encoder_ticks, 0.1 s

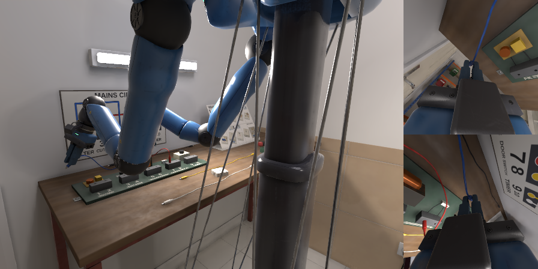R joints -22 25 93 -28 -109 -49, 588 -119 107, 26 -37 -89, 81 -42 42, 9. L joints -6 22 98 -25 -107 -68, 588 252 106, 21 38 -90, -86 -36 -36, 9. Torso joints 702. Base. Camera -285 513 384, 64 -74 -22, -75 -66 1
1799,2329,3105,1729,813,1486,9,1979,2293,3165,1764,829,1273,9,702,0,0,2048

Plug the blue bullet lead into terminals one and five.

1785,2298,3176,1765,806,1575,0,1994,2261,3238,1819,814,1351,0,702,0,0,2048
